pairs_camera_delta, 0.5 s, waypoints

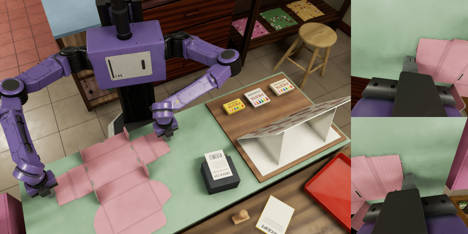R -488 299 1039, -4 60 80, -84 41 -36, 0. L -36 91 1182, 6 55 83, -90 38 -19, 0. Base. Camera 1031, -1 -58 -82

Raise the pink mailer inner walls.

R: position x=+6 y=-9 z=-4 rotation rx=-9.3 ry=+5.5 rz=-4.4 | L: position x=-9 y=-3 z=-8 rotation rx=-11.3 ry=+3.7 rz=-2.5 grip=+5 | base forward=+0 left=+0 turn_left=+0.1
